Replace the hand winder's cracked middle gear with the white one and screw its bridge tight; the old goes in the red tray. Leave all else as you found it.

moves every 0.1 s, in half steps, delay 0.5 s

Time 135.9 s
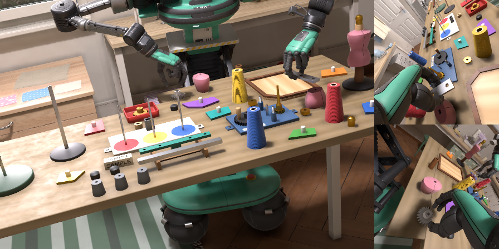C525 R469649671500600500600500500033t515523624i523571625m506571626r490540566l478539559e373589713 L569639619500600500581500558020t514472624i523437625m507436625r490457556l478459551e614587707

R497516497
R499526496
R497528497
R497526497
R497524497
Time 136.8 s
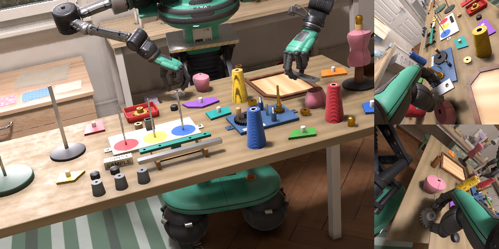C525 R470655671500600500600500500033t515523624i523571625m506571626r490540566l478539559e374591711 L569639619500600500581500559020t514472624i523437625m507436625r490457556l478459551e614587707

hold
Rt500505500i500495500m500494500
hold
Rt500505500i500495500m500494500
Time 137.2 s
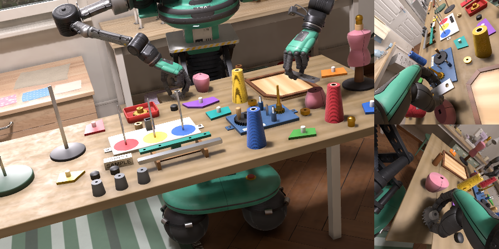C525 R470658671500600500600500500033t515523624i523571625m506571626r490540566l478539559e374593711 L569639619500600500581500559020t514472624i523437625m507436625r490457556l478459551e614587707

Rt500504500i500495500m500495500
Rt500504500i500495500
Rt500501500i500499500
Rt500506498i500497499m500496498r500500499l501500499
Rt501509498i500496499m500495498r500500497l501500497
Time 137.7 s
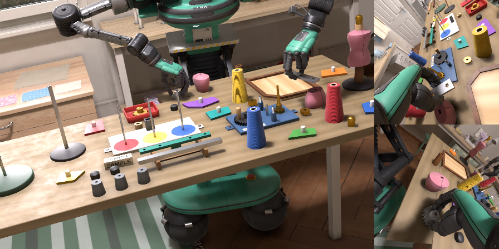C525 R470658671500600500600500500024t515527624i523567625m506566626r490540566l478539559e374593711 L569639619500600500581500559020t514472624i523437625m507436625r490457556l478459551e614587707

R497498497
R497488497r500500497 Lt504473490
R497480497i499496498m500495498r500500497l501501497
R497474497t500507498
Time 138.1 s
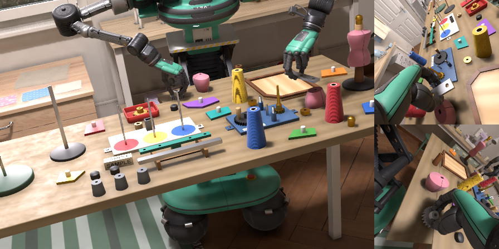C525 R470658671500600500600500500018t515530624i523563626m506562626r490540566l478539559e374593711 L569639619500600500581500559020t514472624i523437625m507436625r490457556l478459551e614587707

R495476498i499496499r500500497
R495484498r500501497l500500498
R495492498
hold
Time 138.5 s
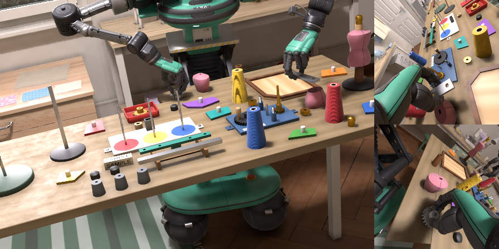C525 R470656671500600500600500500014t515532624i524562625m506561625r490540562l479539556e374592711 L569639619500600500581500559020t515472624i523437625m507436625r490457556l478459551e614587707

R497502497m499496499r500501498l500501498
hold
hold
R497490497r499501499l500501499
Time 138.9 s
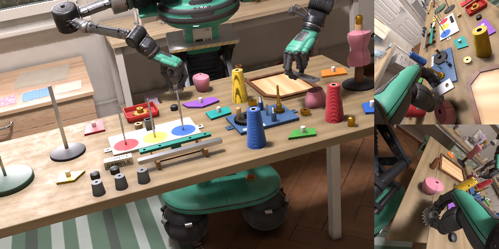C525 R470651671500600499600500500014t515532624i524561625m507561625r490541559l479540553e373590712 L569639619500600500581500559020t515472624i523437625m507436625r490457556l478459551e614587707

R498476494t500506498l500501500
R505476485500502500500i500497499m500497499
R518484472500506500500r500501501
R532490454502510499500t500507498
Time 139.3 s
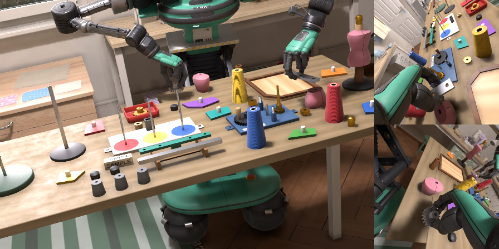C525 R470651671500600500600500500014t515532624i524561625m506561625r490541557l479541551e373590712 L569639619500600500581500559020t515472624i523437625m507436625r490457556l478459551e614587707

R544494439502512499500i499497499m500496498r500501500
R555496429500516500500t500508498
R561496422498518501500e565530410
R562494420500520500500
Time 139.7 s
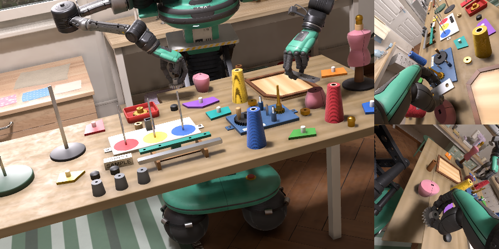C525 R471646670500600499600500499014t515532624i524561625m506561625r490542556l478542551e374590711 L569639620500600500581500559020t515472624i523437625m507436625r490457556l478459551e614587707

R563494417500520500500
R563496417498518501500
R564494419498518501500
R565496423497520499500
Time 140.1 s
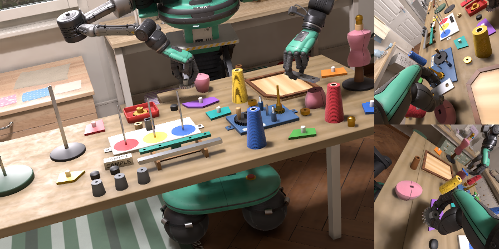C525 R482644657500600500599500488014t515532624i524561625m506560625r490543557l478542551e380597699 L569639619500600500581500559020t515472624i523437625m507436625r490457556l478459551e614587707

R570500423497520499500
R574502428498518501500
R577502431498518501500e602490448
R577504431497518499500e602486454
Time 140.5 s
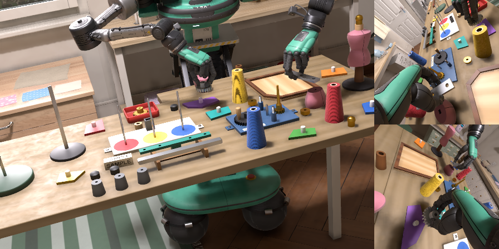C525 R497642640500600500597500475014t515532624i524561625m506561625r490543557l478542551e394601684 L569639619500600500581500559020t515472624i523437625m507436625r490457556l478459551e614587707

R577504431497518499500e608486463
R575504432500518500500e612484470
R572502435498516501500e613480478
R562504443497514499500e603480486
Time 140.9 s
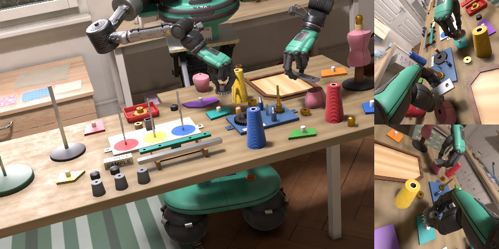C525 R513641625500600500592500461014t515532624i524561625m506561625r490543557l478542551e411603673 L569639619500600500581500559020t515472624i523437625m507436625r490457556l478459551e614587707

R552504451497512499500
R536510464497510499500
R523516475497506499500
R510520486
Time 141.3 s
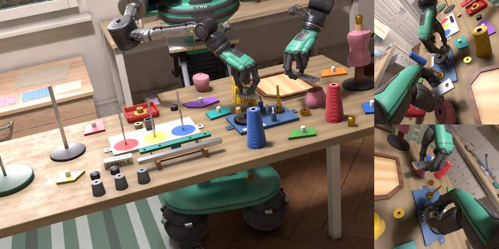C525 R529641611500600501586501449014t515532624i524561625m506561625r490543557l478542551e431601666 L569639619500600500581500559020t515472624i523437625m507436625r490457556l478459551e614587707

R502522493
R498516494
hold
R497504499
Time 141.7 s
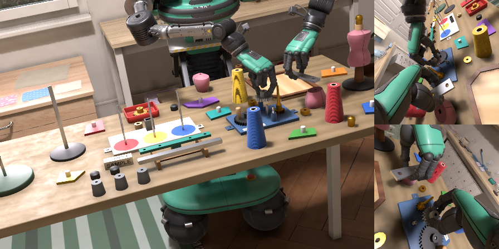C525 R540642603500600500582500442014t515532624i524561625m506561625r490543557l478542551e448598664 L569639619500600500581500559020t515472624i523437625m507436625r490457556l478459551e614587707

R497504499
hold
R499508496500498500500
R499512496500496500500
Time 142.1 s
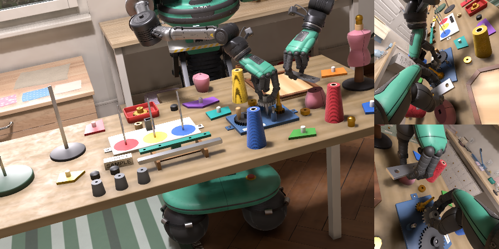C525 R541645602500600500581499442014t515532624i524561625m506561625r490543557l478542551e451599665 L569639619500600500581500558020t515472624i523437625m507436625r490457556l478459551e614587707

R499514498
R499516498i499496499m501496499r500500499
R497516497
R497516497
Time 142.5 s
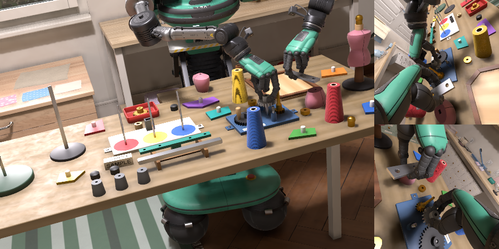C525 R541645602500600499582499442014t515532624i524561625m506561625r490543557l478542551e450600665 L569639619500600500581500559020t515472624i523437625m507436625r490457556l478459551e614587707

R499516496
R499516496
hold
hold
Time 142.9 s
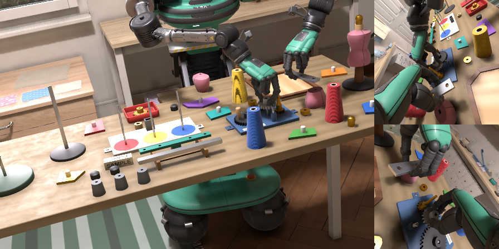C525 R541647602500600499582499443014t515532624i523561625m506561625r490543556l478542551e451601665 L569639619500600500581500559020t515472624i523437625m507436625r490457556l478459551e614587707

hold
hold
hold
R501504497
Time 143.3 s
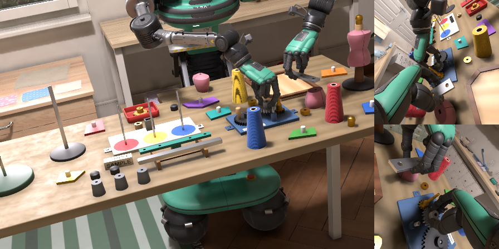C525 R541650602500600499582499443014t515532624i523561625m507561626r490543556l478542551e451602666 L569639619500600500581500559020t515472624i523437625m507436625r490457556l478459551e614587707

hold
hold
Rt501507498
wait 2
R499512496
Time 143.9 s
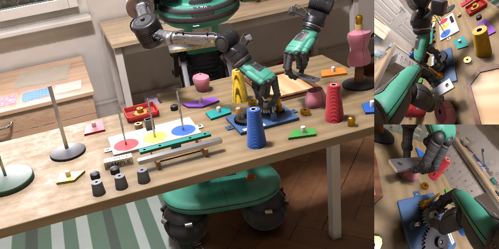C525 R541650602500600499582499443014t515532624i523561625m507561626r490543556l478542551e451602666 L569639619500600500581500559020t515472624i523437625m507436625r490457556l478459551e614587707

R499520496
R499524498
R499522498
R499520496 Lt503473490i499513496m499512496
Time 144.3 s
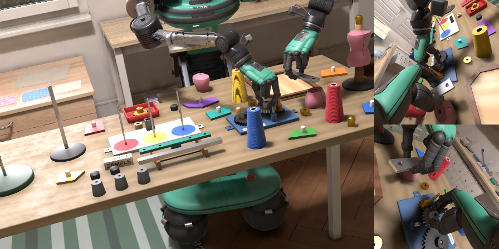C525 R541650602500600499582499443014t515531624i523561625m507560626r490543556l478542551e451602666 L569639619500600500581500559020t515472624i523437625m507436625r490457556l478459551e614587707

R499516496
R499512496
hold
hold
